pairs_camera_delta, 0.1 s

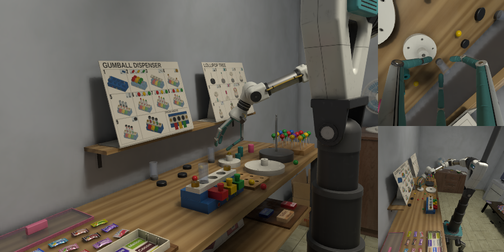R 156 90 1503, -44 85 30, -82 -51 25, 55, tips 0 -34 199, 29 17 199, -29 17 199. Base. Camera 1235, -4 -99 -16

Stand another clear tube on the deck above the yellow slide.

position x=+5 y=+24 z=+36 rotation rx=+2.1 ry=-4.0 rz=+1.0 grip=-1 thumb thumb_x=+0 thumb_y=+0 thumb_z=+0 index index_x=-1 index_y=+0 index_z=+0 middle middle_x=+0 middle_y=+0 middle_z=+0 | base forward=+0 left=+0 turn_left=+0.0
